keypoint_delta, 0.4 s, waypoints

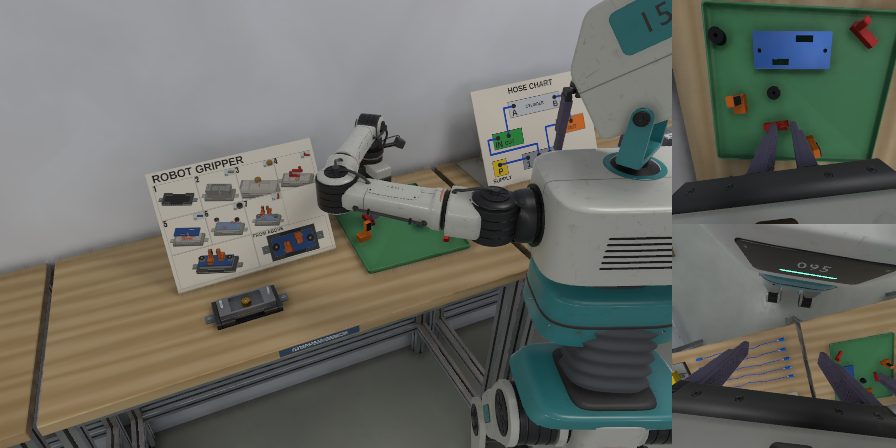R 529 547 1012, 0 100 0, -100 0 3, 128. L 55 820 1187, 0 100 0, 48 0 -88, 24. Base. Camera 868, -3 59 81, 100 5 0

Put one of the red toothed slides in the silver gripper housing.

R500500500 L500514499501501502500500502 B500500500
